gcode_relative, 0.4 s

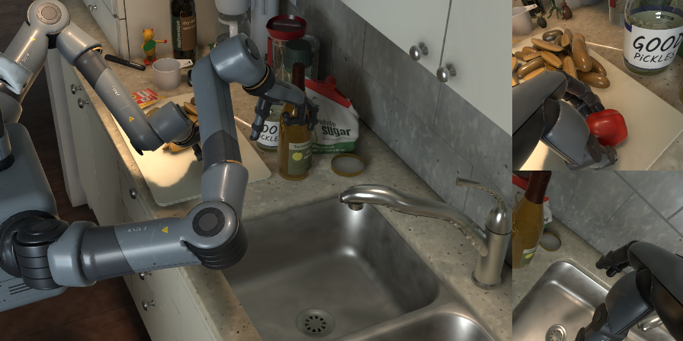R 602 -58 1183, 0 0 -100, 100 0 0, 96, tips 17 -13 122, 29 106 124, 6 107 125, -13 40 67. L 558 189 944, 39 -27 -88, -35 -93 13, 49, tips 17 -13 124, 26 -76 125, 6 -82 124, -13 -40 67. Camera -5 -1255 2075, 33 73 -60, 91 -41 1

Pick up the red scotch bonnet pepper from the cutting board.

T1 G91 G1 X0.0 Y0.2 Z0.0
T2 G91 G1 X-0.1 Y0.2 Z0.0 A0.0 B0.0 C0.0 S42.3
T2 M100 (thumb) 0.0 1.2 0.1
T2 M100 (index) -0.5 0.3 -0.9
T2 M100 (middle) 0.0 3.1 0.1
